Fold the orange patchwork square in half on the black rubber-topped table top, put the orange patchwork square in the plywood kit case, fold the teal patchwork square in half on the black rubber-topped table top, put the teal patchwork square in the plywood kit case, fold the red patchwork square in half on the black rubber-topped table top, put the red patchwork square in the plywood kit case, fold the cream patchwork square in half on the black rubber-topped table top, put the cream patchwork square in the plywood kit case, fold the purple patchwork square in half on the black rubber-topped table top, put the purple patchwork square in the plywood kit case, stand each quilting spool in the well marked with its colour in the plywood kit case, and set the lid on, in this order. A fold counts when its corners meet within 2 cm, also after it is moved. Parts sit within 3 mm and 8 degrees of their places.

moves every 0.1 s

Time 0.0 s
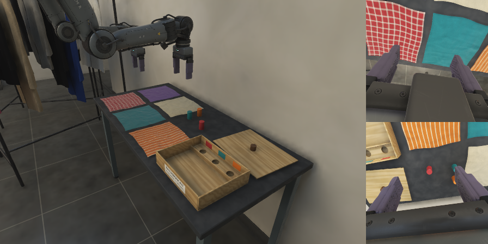C529 R501580506500600500445500583094e429535452 L432598597500600500555500417094e355537548

hold
B501499496
B503496485
B506492471
B509487457
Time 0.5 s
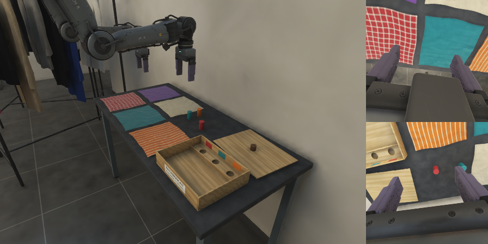C529 R505580497500600500450500587094e429535448 L441598591500600500550500413094e360537548

B511484445
B513482437
B513480432
B514479429
B514480429
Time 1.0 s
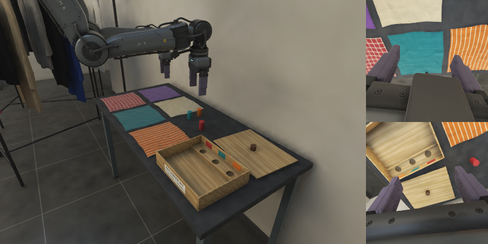C529 R516580454500600500473500596094e431535427 L479598562500600500527500404094e388537541

B513481434
B511483441
B509486451
B507489463
B505493476
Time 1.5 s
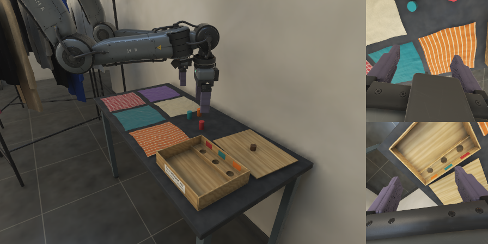C529 R517580421500600500492500600094e428535409 L501598534500600500508500400094e410537529

hold
hold
hold
hold
hold
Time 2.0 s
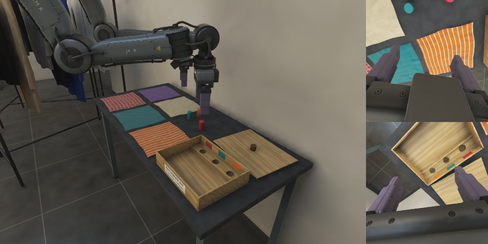C529 R517580420500600500493500600094e428535408 L502598533500600500507500400094e411537528

hold
hold
R498501504500496500500 L497500499500502500500
R496501508500492500500 L494499498500504500500
R494502510500491500500 L492499498500505500500
R494502510500490500496 L492499497500505500496
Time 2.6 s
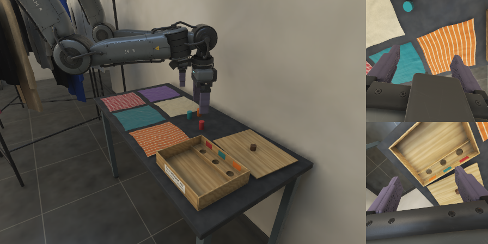C529 R516581423500600500483500599094e426535409 L500598532500600500502500400094e409538528

R493502511500488500500 L492499497500506500500
R492503513500487500494 L491498497500507500494
R492503514500487500500 L490498497500507500500
R492503515500486500500 L489499496500507500500
R492503515500485500500 L489499496500507500500
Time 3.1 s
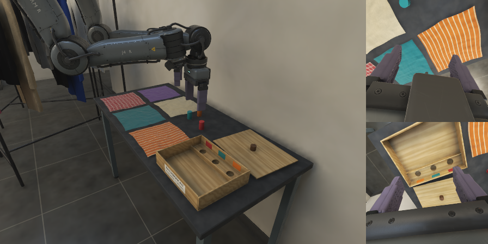C529 R511582430500600500460500592088e423536411 L494597530500600500489500401088e404539528

R490503516500484500497 L488498496500508500497
R490503516500483500500 L488498496500509500500
R490503517500483500500 L487499495500508500500
R491503517500483500500 L488498495500509500500
R490503518500483501495 L487498496500509501495
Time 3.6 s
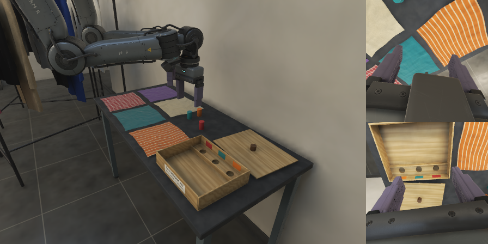C529 R506584439501600500433501574085e420537413 L488596528500600500473500404085e397540527

R490504518500482501500 L487498496500509501500
R489504518501482500500 L487498495500509500500
R489503518501482500500 L486498495500509500500
R489503519500481500496 L486498495500509500496
R490504519500481500500 L487498496500510500500
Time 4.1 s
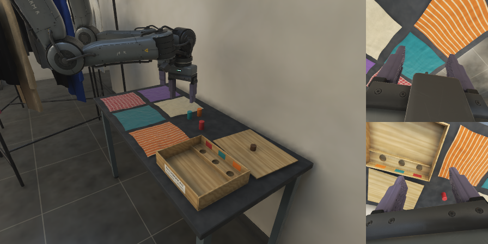C529 R500586449500600500411500546076e417537416 L480595525500600500457500410076e390541526

R489504519500482500500 L486498496500510500500
R489503518500482500500 L486498495500509500500
R489503518500481500495 L487498495499509500495
R490503518500482500500 L487498495499509500500
R490504518500482500500 L487498496500509500500
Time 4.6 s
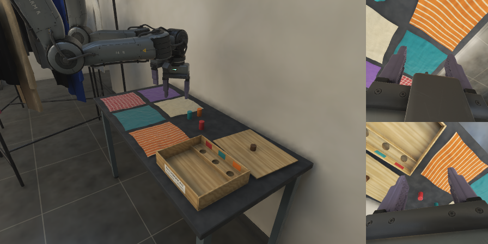C529 R494588460500600500401500512071e416537418 L473594523500600500441500419071e382540524

R490504517500483500500 L487498496500509500500
R491503517500483500497 L487498495500508501497
R491503517501484500500 L488498495500508501500
R491502516501484500500 L489499496500508500500
R491503515500485500500 L488499496500508500500
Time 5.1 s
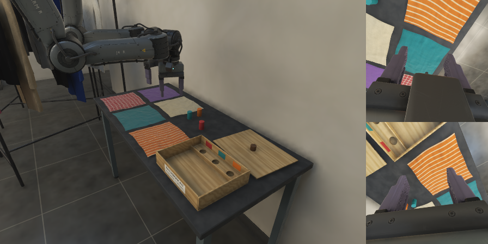C529 R489589469500600500402500480068e415537420 L466593520500600500429500430068e376540523

R492503515500486500496 L489498496500508500496
R493502514500486500500 L490498497500507500500
R493502513500487500500 L491499497500506500500
R493503512500488501500 L491499497500506500500
R493502511500489501500 L492499497500506500500
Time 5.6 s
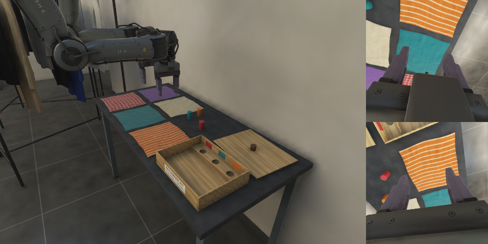C529 R485591476500600500411500455064e416536422 L460592518500600500420500440064e371539523

R494501510500490500500 L493499498500505500500
R495502508500492500497 L494499498500504500497
R497501504500495500497 L496499498500502500497
R499500502500498500497 L499500499500501500497
R500500500500500500497 L500500500500500500497
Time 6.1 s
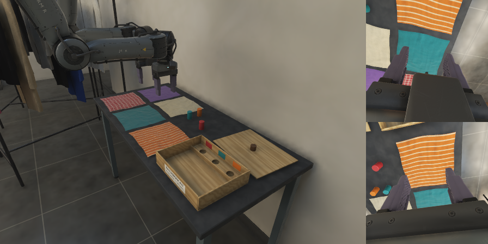C529 R482592480500600500417500444062e417536423 L458591517500600500416500445063e368538523

hold
hold
hold
R500501500 L500502500
R500505500e500505500 L500505500e500505499
R500511500e500511500 L500510500e500511498
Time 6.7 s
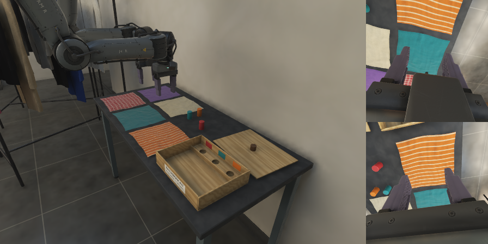C529 R483592480500600500417500445061e417537423 L458592517500600500417500445061e368539523

R500516500e499517500 L500515500e500517499
R500520500e500520500 L500520500e500520500
R500524500e501521499 L500524500e500521501
R500524500e502521498 L500525500e500521502
R500523500e501520499 L500524500e500521502
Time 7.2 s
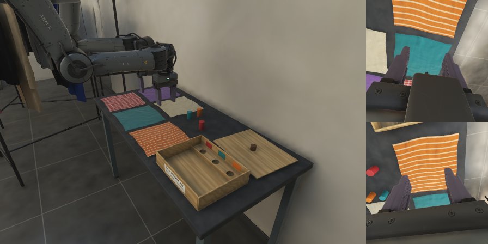C529 R482604480500600500417500445061e417547422 L458604517500600500417500445061e368549524

R500522500e500520499 L500521500e500520501
R500519500e500520500 L500518500e500520499
R500519500e500520500 L500519500e500520499
R500520500e500520500 L500521500e500520500
R500520500e500520500 L500520500e500520500
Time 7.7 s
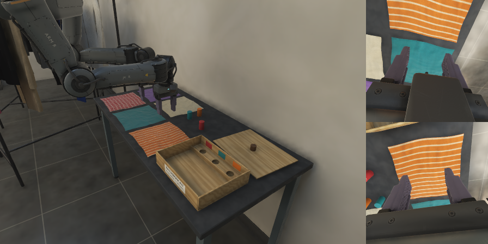C529 R482616480500600500417500445061e417559422 L458616517500600500417500445061e368561524

R500519500e500520500 L500519500e500520500
R500520500e500520500 L500520500e500520500
R500519500e500520500 L500519500e500520500
R500519500e500520500 L500519500e500520500
R500520500e500520500 L500520500e500520500
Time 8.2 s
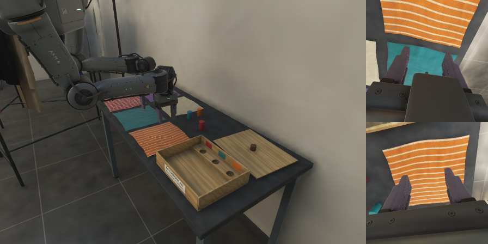C529 R483627480500600500417500445061e417570422 L458627517500600500417500445061e368572524

R500521500e500520500 L500521500e500520500
R500520500e500520500 L500520500e500520500
R500519500e500520500 L500519500e500520500
R500519500e500520500 L500519500e500520500
R500517500e499520501 L500517500e500520499
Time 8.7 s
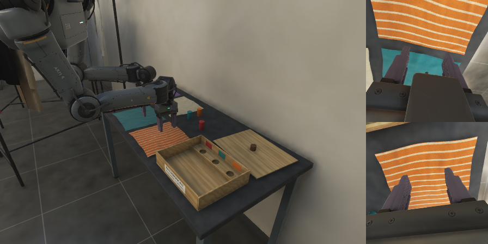C529 R483638480500600500417500445061e417581422 L458638517500600500417500445061e368583524

R500513500e498520503 L500513500e500519497
R500507500e498512502 L500507500e500512497
Le500504499
hold
hold
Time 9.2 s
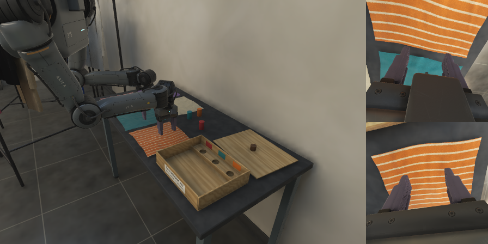C529 R483641480500600500417500445061e417586423 L458641517500600500417500445061e368588523

R500501500
hold
R500503500 L500503500
R500507500 L501508500
R501512501 L502512499
R501516501 L503515499
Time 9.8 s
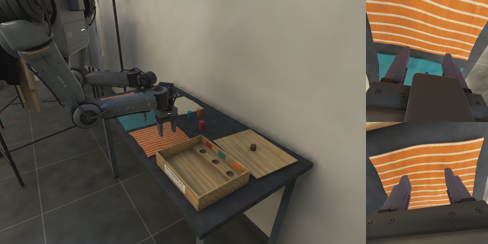C529 R483644480500600500417500445061e418586422 L458644517500600500417500445061e369588524

R501518500 L503518499
R500520500 L503520499
R500520501 L502520499
R501519501 L502519499
R500518500 L503518499
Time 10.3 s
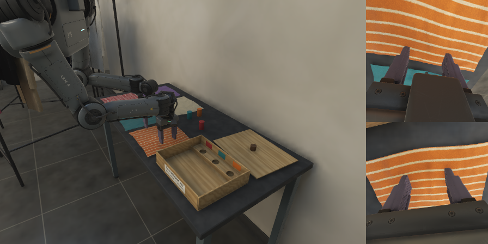C529 R483655480500600500417500445061e422585419 L459655517500600500417500445061e372589530

R500515500 L502515499
R500512501 L501512499
R500508501 L500508500
R500505500 L501505500
R500504500 L500504500
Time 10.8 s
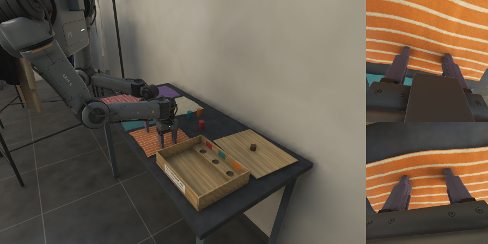C529 R483661481500600500417500445061e425585418 L460661516500600500417500445061e373589532

R500504500 L500504500
hold
hold
R500502500500500500492 L500502500500500500492
hold
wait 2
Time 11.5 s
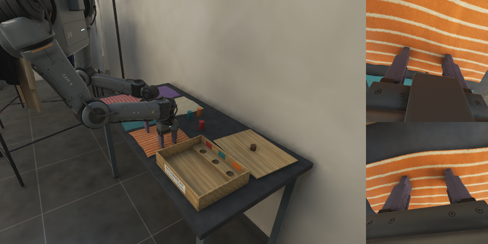C529 R483661481500600500417500445061e425585418 L460661516500600500417500445061e374589532

hold
hold
R499502499500500500492 L499502500500500500490
L499502500500500500490
hold
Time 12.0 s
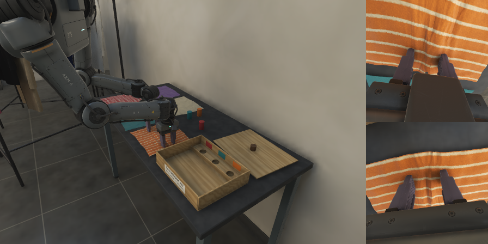C529 R483661481500600500417500445046e425585418 L460661516500600500417500445044e374589532

R500502499500500500490 L499502500500500500493
R500502499500500500490
hold
L499502500500500500504
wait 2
R499502499500500500493 L500502500500500500490
L499502500500500500490
L499502500500500500490
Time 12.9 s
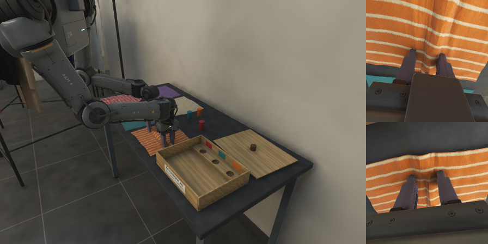C529 R483661481500600500417500445036e425585418 L460661516500600500417500445038e374589532

R499502499500500500504
hold
hold
R500502499500500500492 L500502500500500500493
hold
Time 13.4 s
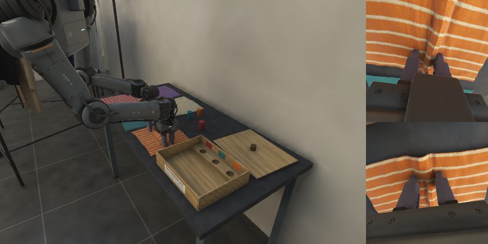C529 R483661481500600500417500445030e425585418 L460661516500600500417500445029e374589532

L499502500500500500493
hold
hold
hold
R500502500500501500490 L500502500500500500490
R500502500500501500490 L500502500500500500490
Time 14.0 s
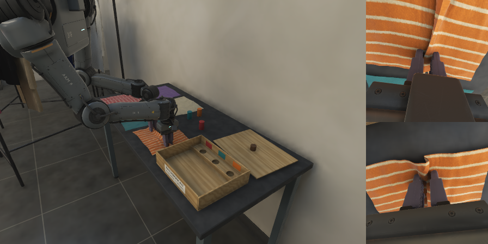C529 R483661481500600500417500445013e425585418 L460661516500600500417500445014e374589532

R499502499500500500500
hold
R499503499500500500495 L499502500500500500495
hold
L499502501500500500495
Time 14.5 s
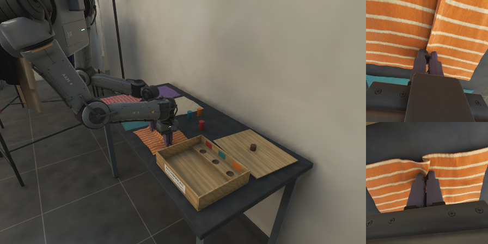C529 R483661481500600500417500445008e425585418 L460661516500600500417500445008e374589532

hold
L500502501
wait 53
Re494502501
Re490503502
Re490503503
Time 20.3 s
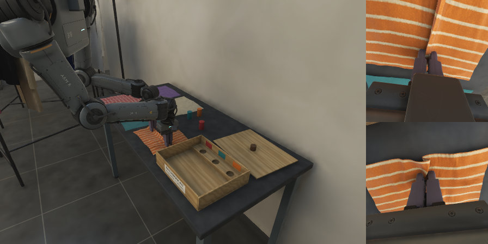C529 R483661481500600500417500445008e423585419 L460661516500600500417500445008e374589532

Re490502503
R499502500e491502503
R498499499e492502501 L499498501
R497494498 L498494500
R497489497500500500495 L497489498500500500495
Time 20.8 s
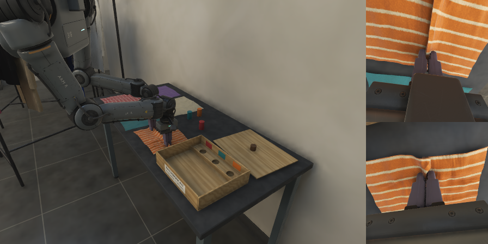C529 R482659480500600500416500445006e418587420 L459659516500600500417500444007e373589532

R497487497 L497486497500500500493
R496485497 L496485497
R495483497 L495484497
R495482497 L495482497
R495482497 L495481497
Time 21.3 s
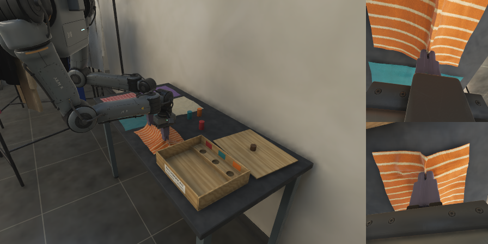C529 R480650478500600500416500445002e414588418 L457650514500600500417500445002e369588529

R495481497 L495481497
R494481497 L495481496
R495480497 L495481496
R495481497 L495481497
R495482497 L495481497
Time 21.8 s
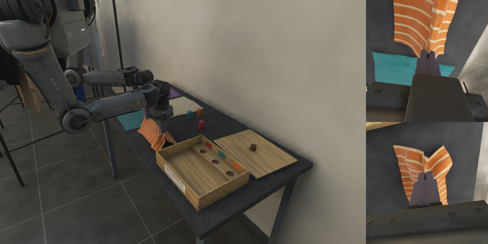C529 R477639477500600500417500445002e409589418 L454639513500600500417500444002e366588524

R496483497 L495482497
R496484497 L496484497
R496485498 L497486497
R496487498 L497487498
R497489498 L497489498
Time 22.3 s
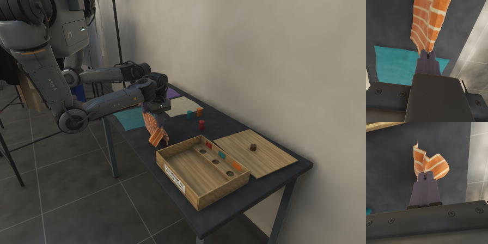C529 R475631475500600500417500445002e406589418 L452631511500600500417500444002e364587521

R498494498 L498493499
R500498499
R500500500
hold
hold
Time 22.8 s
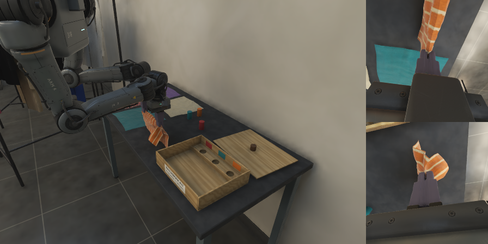C529 R475630475500600500417500445002e406589418 L452630511500600500417500444002e364587521

hold
hold
hold
hold
hold
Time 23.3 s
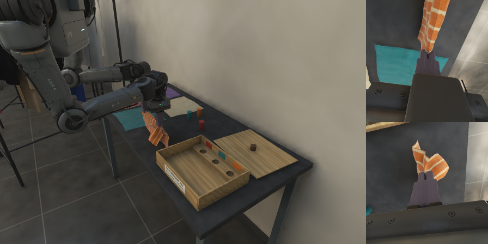C529 R475630475500600500417500445002e406589418 L452630511500600500417500444002e364587521

hold
Re502501496
hold
Re505500492
hold
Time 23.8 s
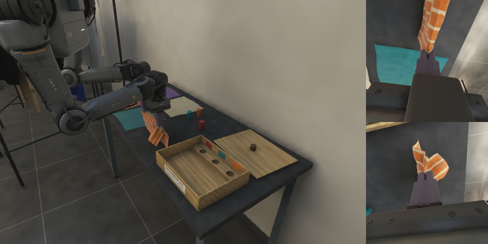C529 R474630475500600500417500445002e407589416 L452630511500600500417500444002e364587521

R502500500e506500494 L501501500
R503501502 L503501502
R506501504 L506501504
R508501506 L508501505
R510501507 L510501506
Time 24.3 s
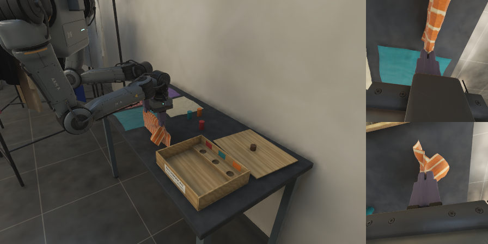C529 R477630477500600500417500445002e410589416 L455630513500600500417500445002e366587520

R510502507 L511502507
R511502507 L511502507
R512501507 L511502507
R512501507 L512502508
R512502508 L511502508
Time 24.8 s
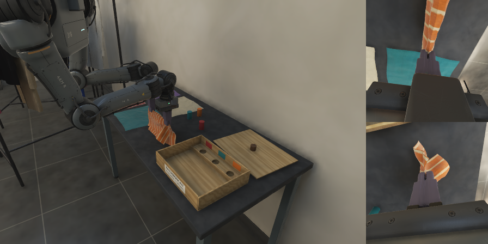C529 R484631481500600500416500445002e416587421 L461631517500600500417500444002e372589519

R510502508 L511501507
R510501507 L510501507
R508501505 L509502506
R504501503 L508502505
L506501504
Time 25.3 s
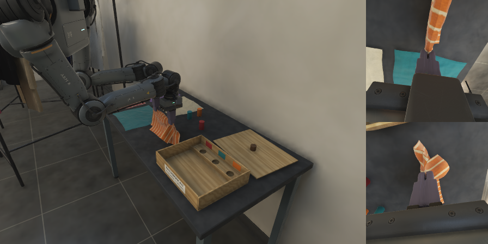C529 R488632484500600500417500445002e420585424 L466632520500600500417500444002e377589519

R500500500 L503500502
hold
hold
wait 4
R500500499
R500500498 L501500498500501500500 B500500502
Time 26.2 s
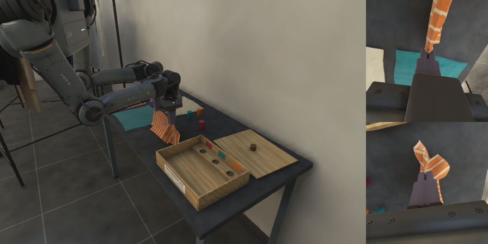C529 R488632483500600500417500445002e420585424 L466632520500600500417500445002e378590519

R501500496500501500500 L502500496 B500500505
R501500494500502500500 L503500495500502500500 B500500508
R501500492500502500500 L504500495500502500500 B500500510
R502500491500503500500 L505500493500503500500 B500500513
R502500489500503500500 L506500491500503500500 B500500515
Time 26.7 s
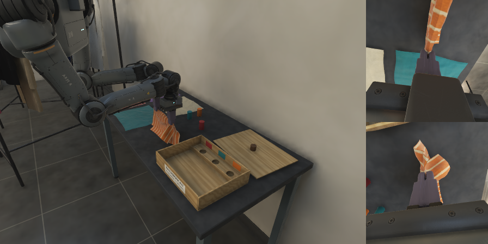C529 R488632484500600500416500445002e420586424 L466632520500600500416500445002e378590519

R502500487500503500500 L506500490500503500500 B500500517
R502500486500504500500 L507500489499504500500 B500500518
R502500485500504500500 L507500488499504500500 B500500520
R503500485500504500500 L508500487500504500500 B500500521
R503500484500504500500 L509500487500504500500 B500500522
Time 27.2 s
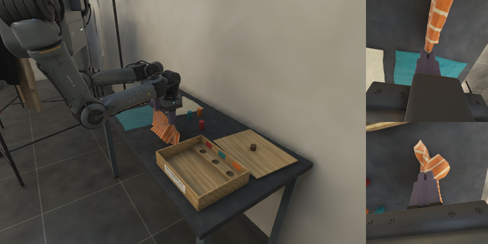C529 R488632483500600500417500445002e421587423 L466632520500600500417500445002e378590518

R502500483500505500500 L509500487500505500500 B500500522
R502500483500505500500 L508500486500505500500 B500500523
R502500484500504500500 L508500487500505500500 B500500523
R503500484499504500500 L508500487500504500500 B500500522
R503500484499504500500 L508500487500504500500 B500500521
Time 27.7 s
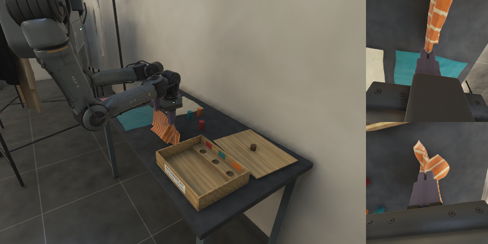C529 R488632483500600500417500445002e423588421 L466632520500600500417500445002e378590518

R502500485500504500500e498502489 L508500488500504500500 B500500520
R502500486500504500500 L507500489500504500500 B500500519
R502500487500504500500 L507500489500504500500 B500500518
R502500489500503500500 L506500491500503500500 B500500516
R502500490500503500500 L505500492500502500500 B500500514
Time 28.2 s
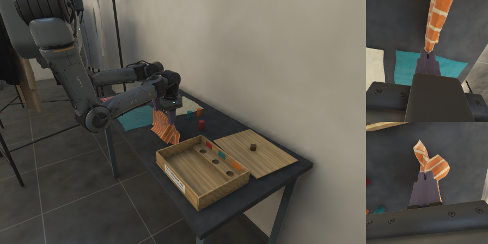C529 R488632484500600500417500445002e424589420 L466632520499600500417499445002e379590518

R501500491 L504500493500502500500 B500500511
R501500493500502500500 L504500495500502500500 B500500509
R501500496 L503500497 B500500506
R501500498 L501499498 B500500504
hold
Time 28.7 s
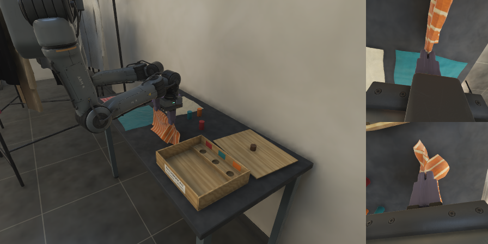C529 R488632484500600500417500445002e425589420 L466632520499600500417500444002e379590518

hold
hold
hold
R500500500 L500500500
hold
